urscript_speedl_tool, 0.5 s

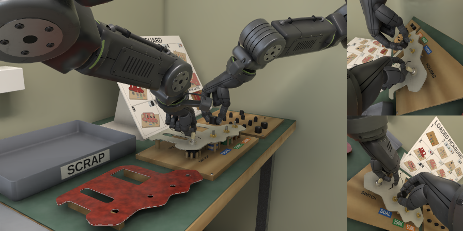R 97 196 695, 0 100 0, -73 0 68, 12, tips 13 28 103, 19 54 105, 5 51 105, -9 36 47, -18 35 42. L 18 241 658, -10 99 11, -35 7 -93, 0, tips 27 -66 79, 25 -96 100, 5 -33 54, -8 -32 50, -19 -32 46. Base. Camera 273, 0 26 96, 100 -1 0

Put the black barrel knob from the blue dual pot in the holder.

speedl(in_tool([-0.036, 0.001, -0.005, 0.00, 0.00, 0.00]), a=5) # right
rq_move(255) # right
set_thumb([-0.002, -0.016, 0.008]) # right
set_index([0.002, 0.007, 0.003]) # right
set_middle([0.000, 0.010, 0.006]) # right
set_ring([0.000, 0.000, 0.000]) # right
set_little([0.000, 0.000, 0.000]) # right
speedl(in_tool([-0.002, 0.000, -0.016, 0.00, 0.00, 0.00]), a=5) # left
rq_move(254) # left
set_thumb([-0.001, 0.002, 0.002]) # left
set_index([0.000, 0.000, 0.000]) # left
set_middle([0.000, 0.000, 0.000]) # left
set_ring([0.000, 0.000, 0.000]) # left
set_little([0.000, 0.000, 0.000]) # left
set_base([0.000, 0.000, 0.000])
